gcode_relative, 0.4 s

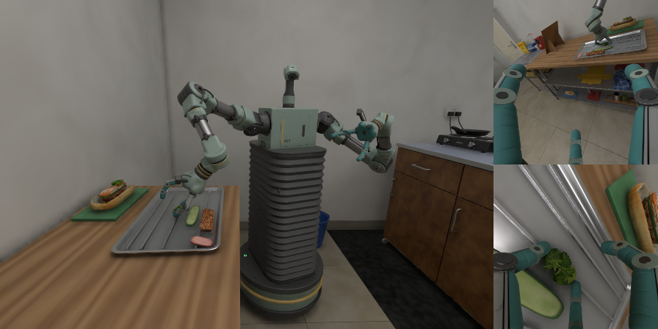R 347 -622 42, -23 -61 -76, -95 -5 32, 80, tips 0 -48 146, 42 24 146, -42 24 147. L 421 71 255, 24 -93 -27, -95 -28 12, 142, tips 0 82 147, 71 -41 147, -71 -41 147. Base. Camera 1172 -647 389, -91 33 -24, 34 94 1

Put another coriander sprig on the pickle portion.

T1 G91 G1 X0.0 Y0.0 Z0.0 A0.0 B0.0 C0.0 S58.1
T1 M100 (thumb) 0.0 12.5 0.0
T1 M100 (index) -10.6 -6.2 0.0
T1 M100 (middle) 10.6 -5.9 -0.1
T2 G91 G1 X-0.4 Y0.0 Z0.2
